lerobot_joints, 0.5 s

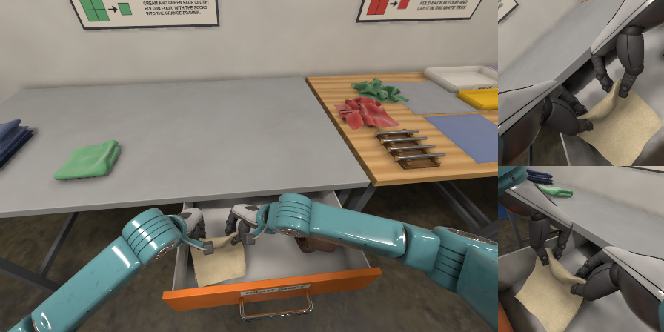R joints 50 31 -72 110 34 -55 64, 433 9 770, -21 39 -90, 94 34 -7, 5, tips 15 36 125, 21 55 125, 5 56 125. L joints 30 26 -47 121 13 -88 52, 433 93 773, -10 -9 -99, -99 8 9, 4, tips 15 -31 126, 21 -50 126, 4 -51 126. Torso joints 251. Base. Head -6 46. Camera 171 -8 1307, 69 -7 -72, -10 -99 0
{"right_j1.pos": 50.5, "right_j2.pos": 30.9, "right_j3.pos": -71.7, "right_j4.pos": 109.7, "right_j5.pos": 33.7, "right_j6.pos": -55.1, "right_j7.pos": 64.2, "right_grip.pos": 5, "right_thumb_x.pos": 14.7, "right_thumb_y.pos": 35.8, "right_thumb_z.pos": 124.9, "right_index_x.pos": 21.5, "right_index_y.pos": 54.8, "right_index_z.pos": 125.2, "right_middle_x.pos": 4.9, "right_middle_y.pos": 56.3, "right_middle_z.pos": 124.8, "left_j1.pos": 29.8, "left_j2.pos": 26.1, "left_j3.pos": -47.0, "left_j4.pos": 120.9, "left_j5.pos": 12.8, "left_j6.pos": -87.9, "left_j7.pos": 51.7, "left_grip.pos": 4, "left_thumb_x.pos": 15.1, "left_thumb_y.pos": -31.3, "left_thumb_z.pos": 125.7, "left_index_x.pos": 21.3, "left_index_y.pos": -50.3, "left_index_z.pos": 125.6, "left_middle_x.pos": 3.9, "left_middle_y.pos": -50.9, "left_middle_z.pos": 126.2, "t1.pos": 251.2, "forward.pos": 0.0, "left.pos": 0.0, "turn_left.pos": 0.0, "pan.pos": -5.8, "tilt.pos": 45.8}

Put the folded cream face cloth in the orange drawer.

{"right_j1.pos": 51.2, "right_j2.pos": 29.9, "right_j3.pos": -72.1, "right_j4.pos": 107.7, "right_j5.pos": 34.2, "right_j6.pos": -55.6, "right_j7.pos": 63.3, "right_grip.pos": 0, "right_thumb_x.pos": 20.3, "right_thumb_y.pos": 76.9, "right_thumb_z.pos": 102.5, "right_index_x.pos": 19.2, "right_index_y.pos": 29.7, "right_index_z.pos": 111.6, "right_middle_x.pos": 5.0, "right_middle_y.pos": 42.6, "right_middle_z.pos": 118.0, "left_j1.pos": 29.7, "left_j2.pos": 25.9, "left_j3.pos": -46.8, "left_j4.pos": 119.3, "left_j5.pos": 12.4, "left_j6.pos": -86.5, "left_j7.pos": 51.8, "left_grip.pos": 0, "left_thumb_x.pos": 20.7, "left_thumb_y.pos": -76.6, "left_thumb_z.pos": 102.6, "left_index_x.pos": 18.2, "left_index_y.pos": -24.1, "left_index_z.pos": 110.7, "left_middle_x.pos": 5.3, "left_middle_y.pos": -35.0, "left_middle_z.pos": 117.6, "t1.pos": 251.2, "forward.pos": 0.0, "left.pos": 0.1, "turn_left.pos": 0.0, "pan.pos": -5.9, "tilt.pos": 45.9}
